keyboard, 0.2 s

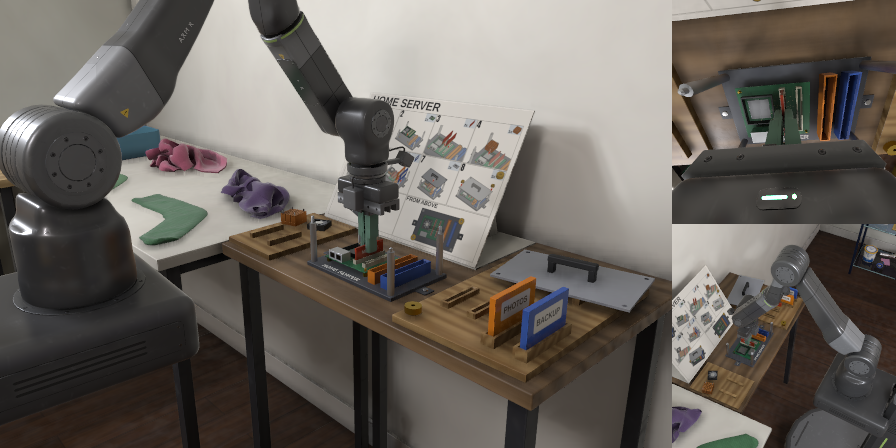R 49 400 1051, 1 100 1, 65 0 -76, 2. Base. Camera 446, -1 32 95, 100 2 0

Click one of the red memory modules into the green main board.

> r3 x2
